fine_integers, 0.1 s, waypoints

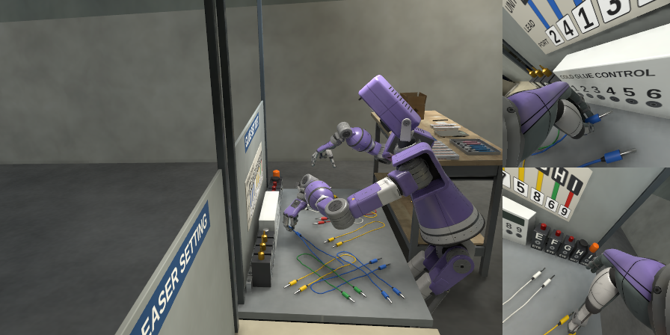R 462 -351 224, 0 0 -100, 99 -17 0, 96, tips 15 -12 123, 23 106 124, 6 106 125, -10 40 66. L 555 101 67, 5 -3 -100, -57 -82 0, 8, tips 15 -35 124, 24 -58 126, 6 -57 125, -10 -42 57. Base. Camera 231 1660 899, 29 -90 -32, -96 -29 -5
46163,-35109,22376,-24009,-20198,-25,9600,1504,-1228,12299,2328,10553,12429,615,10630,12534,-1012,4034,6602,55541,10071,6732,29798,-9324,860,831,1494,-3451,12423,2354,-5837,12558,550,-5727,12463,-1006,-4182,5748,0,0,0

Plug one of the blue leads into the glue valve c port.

46163,-35091,22389,-24009,-20198,-18,9600,1492,-1200,12307,2312,10562,12425,593,10631,12533,-1010,4035,6592,55159,11661,8227,30166,-8221,734,0,1624,-4887,11955,2210,-5029,12269,533,-5165,12193,-1006,-4270,5573,-61,11,1
